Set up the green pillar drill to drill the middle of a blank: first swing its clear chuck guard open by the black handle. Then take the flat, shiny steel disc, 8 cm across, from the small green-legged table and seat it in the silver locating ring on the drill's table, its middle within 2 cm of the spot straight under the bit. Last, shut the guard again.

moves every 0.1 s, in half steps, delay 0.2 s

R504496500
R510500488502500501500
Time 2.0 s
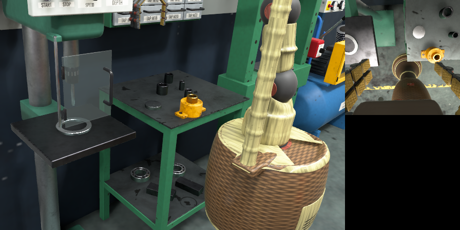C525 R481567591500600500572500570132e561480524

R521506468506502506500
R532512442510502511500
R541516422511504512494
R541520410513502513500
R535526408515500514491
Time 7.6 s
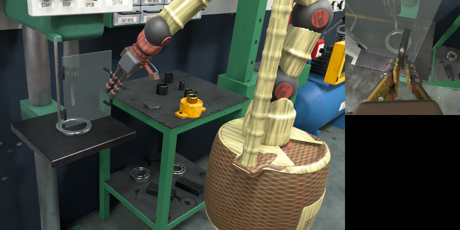C525 R457607515449581530551500586011e572483500

R522496450500528500500
R524496437500532500500
R518496431498532499500
R513496432497534501500
R505496432497534501500
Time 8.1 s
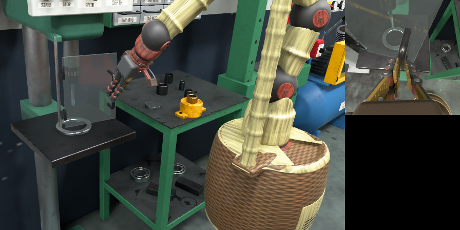C525 R461607506456580540567499574011e571485497

R498496432497534501500
R494496432497534501500
R487496432499534502500
R480496435499534502500
R476496437499534502500
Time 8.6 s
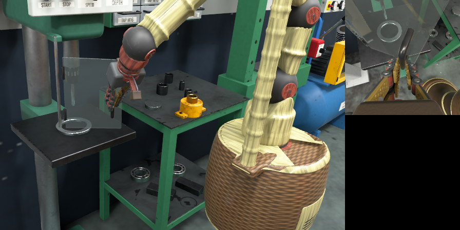C525 R461607489472581552588499547011e558489487

R470496440499532502500
R463496443499532502500
R458496447499534502500
R453496451499534502500
R450496456498534503500
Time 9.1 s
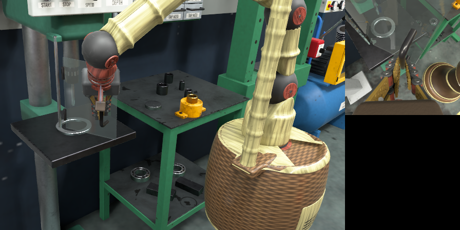C525 R454607473492581559599499516011e540497475

R447496461498534503500
R443496466500532504500
R443496473501530503500
R453496481501524503500
R466496490500518504524
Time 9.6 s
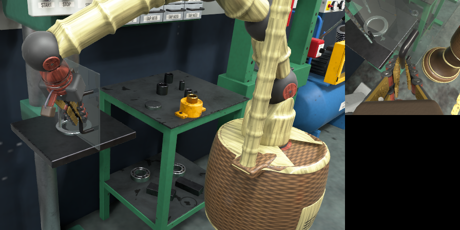C525 R441607461512581558598499482011e520512466

R483496496
hold
hold
hold
hold
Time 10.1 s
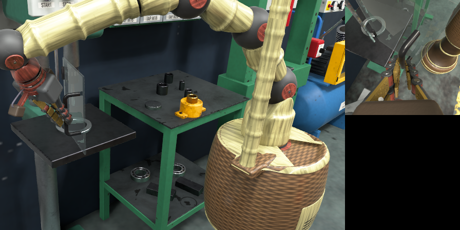C525 R433607458520581556595500467011e511521463

hold
R503498502500500500500
hold
hold
hold
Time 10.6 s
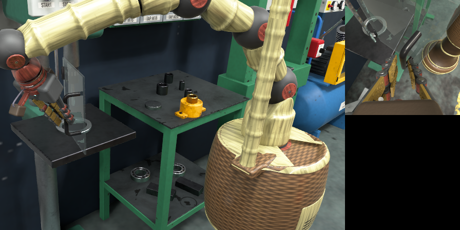C525 R433607458519581556595500468028e511520464

hold
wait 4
R506496499
hold
hold
hold
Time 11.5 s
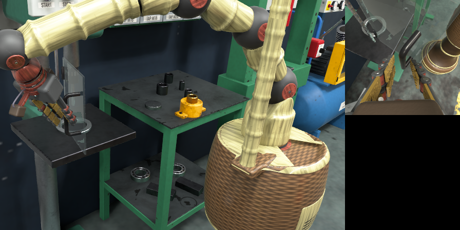C525 R433607458519581556595500468035e511520463

R496490476
R492484450499500502500
R510484433496498502500
R538488434492494505500
R574490448488492507500
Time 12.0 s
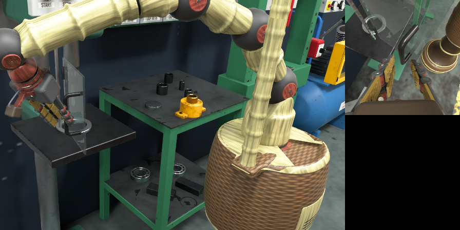C525 R432606453519581555595500468035e510523461

R600494467485490509503
R611500490486490507500
R608506510487490506506
R595512537493490503500
R583514560499490502509
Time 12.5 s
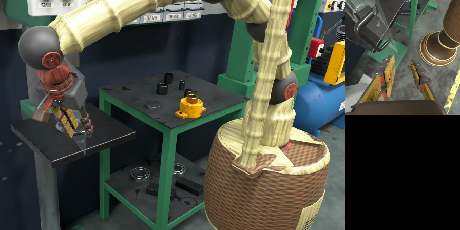C525 R450605441509587549597503475035e528508461

R570514580502492501500
R559510593502494501505
R551508599502494501500
R542508601503494499505
R536508604503496499500
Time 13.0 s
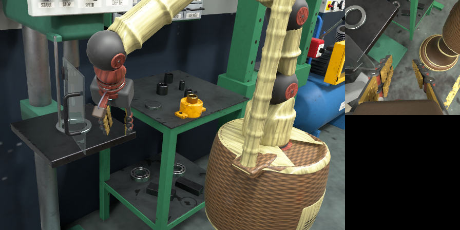C525 R471609458503588547599506484048e546495474

R530506605502498501504
R529506607502498501500
R526504607502496501504
R524506608
R521506608502498501506
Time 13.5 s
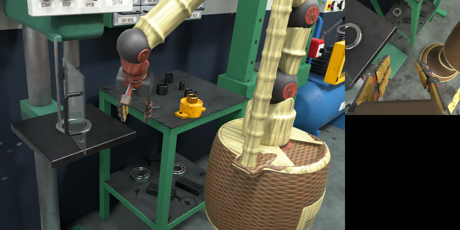C525 R480613485500588548599507488056e558490487

R519508607
R519508607504498500507
R516510608506496502500
R514510608506496502508
R514512611506498502500
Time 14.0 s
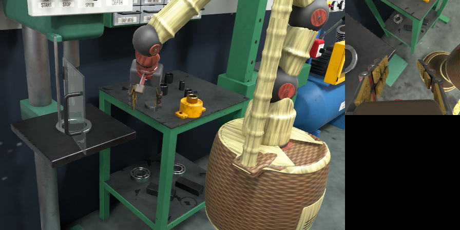C525 R486616514499588548599507490069e565488497

R513514610506498502509
R513516610506496502500
R511514609508496503509
R511516609509498501500
R508518610509498501510
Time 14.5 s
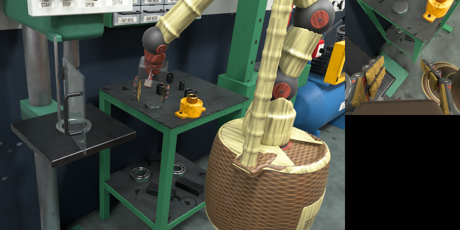C525 R489621543497586551599508493082e567489503

R506518609509496501500
R506518609511496502511
R508518610511498502500
R508520610511498502511
R506522609511496502500
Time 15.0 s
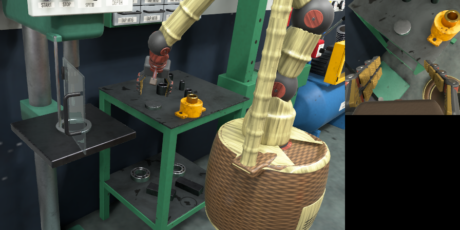C525 R491626572495583556600509496099e562492510

R504528605509496501506
R501542591507498500500e453536555
R498554577506498502500e450542556
R497552557
R500544538
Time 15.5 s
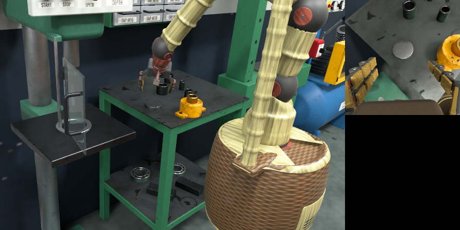C525 R492635599494580560600509499112e554500522

R500518519
hold
R502496501
hold
hold
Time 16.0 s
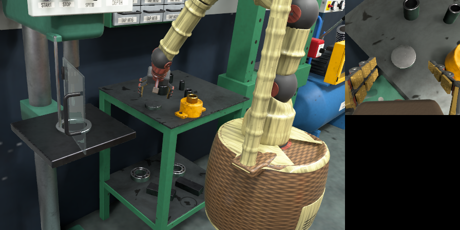C525 R491645607493579561600509500112e549507529

hold
R501496503
R501496503
hold
hold
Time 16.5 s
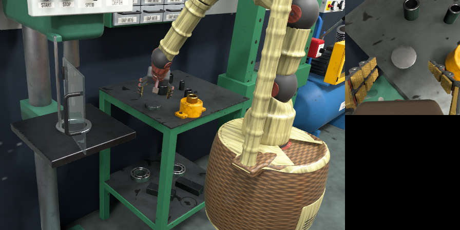C525 R491645607493578562600510500112e549507529

R503512514500500500497
R504528527500500500494
R505540537
R502542537
R502536534502500501500
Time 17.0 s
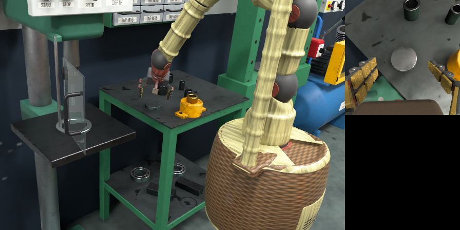C525 R491648610493578562600509500112e547510531

R502530527502500501489
R501522520
R502520515
R501510510
R502502504
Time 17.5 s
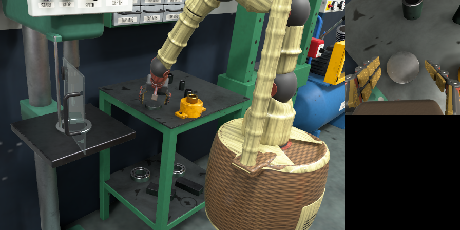C525 R491658619493578562600509499100e543518538

hold
R504496498500500500460
R503496499500500500460
R503498499500500500460
hold
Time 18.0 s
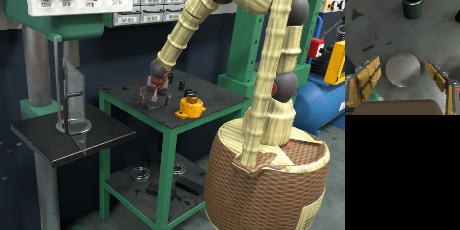C525 R491659620493578562600509500100e543520539

hold
R503496499499500502460
R503496499499500502460
R504496500502500501460
R502496501502500501490
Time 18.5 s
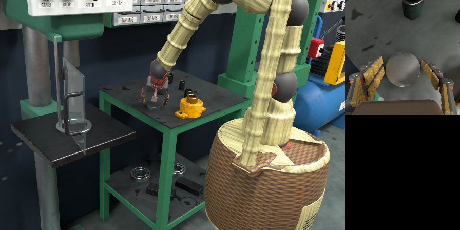C525 R491659620493578562600509499082e543520539

R502496501500500500490
R502496501500500500490
hold
R503492499
R502470494
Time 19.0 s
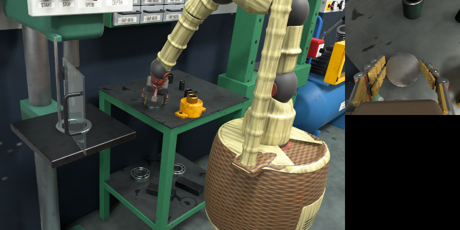C525 R491659620493578562600510500077e543520539

R499444490
R497426486
R500426486
R499450490
Re495484504
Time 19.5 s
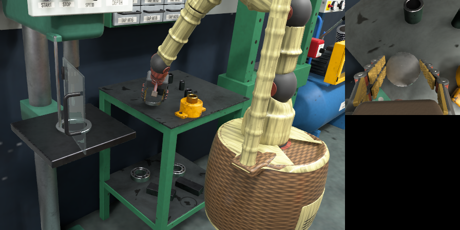C525 R490651618493578562600510500077e546514536

hold
hold
R504490500
hold
R499486487500496500500
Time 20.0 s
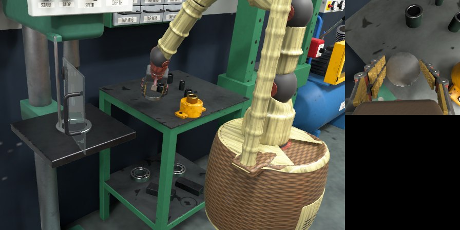C525 R490646617493578562600509500077e547510534

R486480467500488500500
R473468445502480501500
R466460423500474500500
R463452412499470502500
R460450410499468502500
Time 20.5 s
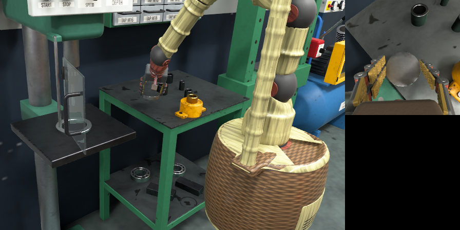C525 R487643611488578561599509508077e549507530

R462450411500470500500
R462448411500470500500
R460452410498472499500
R459460408497474501500
R456472405499478502500
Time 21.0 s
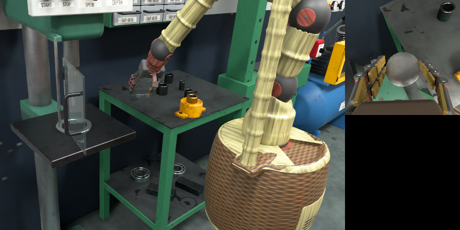C525 R476631588472578556593509535077e558499517

R453486406500482500500
R449496405500484500500
R446502406499484502500
R448504407499484502500
R448506407499484502500
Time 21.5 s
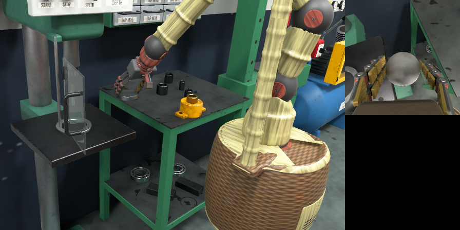C525 R463626563462578550585509551077e559496510

R448508407497486501500
R448510407497486501500
R447512409499486502500
R446514411500488500500
R438512430499488502500
